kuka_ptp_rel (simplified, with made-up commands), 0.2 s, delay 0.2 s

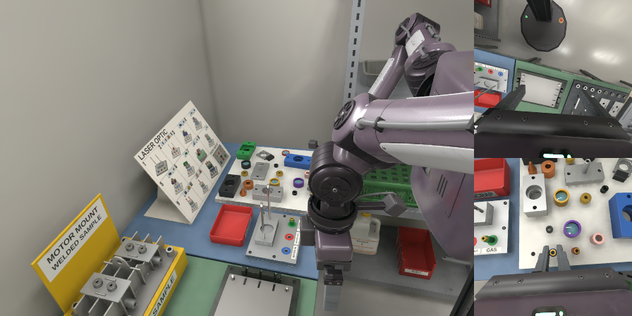R joints 59 103 -120 125 1 -28 -89, 307 -417 42, 50 -9 -86, -17 -99 0, 14. L joints 150 34 -129 139 -54 31 -172, 323 130 303, 0 0 -100, 0 100 0, 110. Torso joints 829. Base. Camera 387 491 782, 15 -82 -56, -99 -12 -9

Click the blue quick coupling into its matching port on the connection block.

R: PTP_REL {A1 2.04, A2 -1.00, A3 0.82, A4 2.48, A5 -3.62, A6 -2.27, A7 1.06}
R: GRIP(0.3)
L: PTP_REL {A1 -0.03, A2 -0.11, A3 0.02, A4 -0.19, A5 -0.01, A6 0.12, A7 -0.07}
